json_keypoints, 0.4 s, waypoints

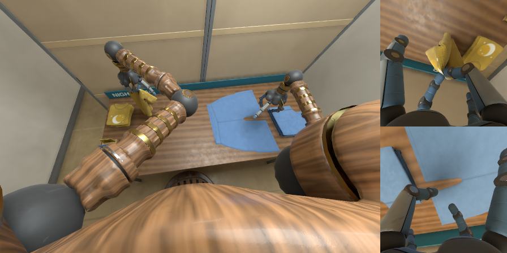R 548 -657 188, 0 0 -100, 87 49 0, 45, tips 0 -33 179, 146 0 157, 0 32 179, -146 0 158. L 752 231 330, 14 0 -99, -87 48 -13, 0, tips 0 12 174, 116 0 177, 2 -7 172, -116 0 177. Base. Camera 99 -15 970, 44 -7 -89, -16 -99 0
{"right": {"points": [547.9, -657.0, 308.4, 519.2, -673.5, 188.5, 576.1, -641.1, 188.3], "thumb": [0.0, -32.7, 179.1], "index": [146.1, 0.0, 157.2], "middle": [-0.1, 32.4, 178.7], "ring": [-145.5, 0.0, 157.8]}, "left": {"points": [734.8, 231.1, 448.8, 743.3, 235.5, 328.8, 760.6, 225.8, 331.3], "thumb": [0.0, 12.4, 174.2], "index": [115.9, 0.0, 177.3], "middle": [2.0, -7.2, 172.5], "ring": [-115.8, 0.0, 176.9]}, "base": [0.0, 0.0, 0.000]}

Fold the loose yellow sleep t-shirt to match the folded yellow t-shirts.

{"right": {"points": [547.8, -657.2, 308.4, 518.8, -673.8, 188.5, 576.2, -641.1, 188.3], "thumb": [0.0, -32.9, 179.2], "index": [146.3, 0.0, 157.0], "middle": [-0.1, 32.9, 178.9], "ring": [-145.5, 0.0, 158.2]}, "left": {"points": [758.8, 281.0, 449.5, 768.9, 284.4, 329.5, 787.1, 276.6, 332.5], "thumb": [0.0, -6.4, 161.0], "index": [115.6, 0.0, 177.4], "middle": [0.2, 19.2, 151.5], "ring": [-116.2, 0.0, 176.8]}, "base": [0.1, 0.2, 0.000]}
